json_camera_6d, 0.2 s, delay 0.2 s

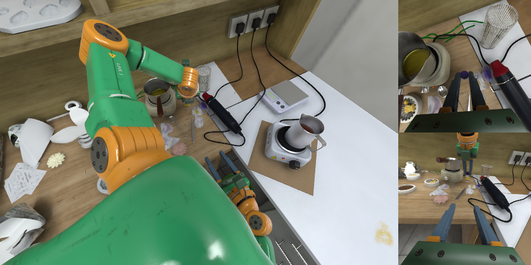R 55 86 542, -39 -59 71, 91 -36 21, 45. L -51 -140 661, -9 2 100, 98 -17 10, 19. Camera 571, 0 -52 -86
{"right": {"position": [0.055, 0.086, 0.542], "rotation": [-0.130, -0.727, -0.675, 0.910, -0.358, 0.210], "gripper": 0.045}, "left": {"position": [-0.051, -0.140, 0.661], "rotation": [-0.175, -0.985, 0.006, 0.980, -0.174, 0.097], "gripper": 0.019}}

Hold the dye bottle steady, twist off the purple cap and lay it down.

{"right": {"position": [0.054, 0.086, 0.543], "rotation": [-0.130, -0.727, -0.675, 0.910, -0.357, 0.209], "gripper": 0.045}, "left": {"position": [-0.048, -0.135, 0.658], "rotation": [-0.130, -0.991, 0.012, 0.989, -0.129, 0.071], "gripper": 0.011}}
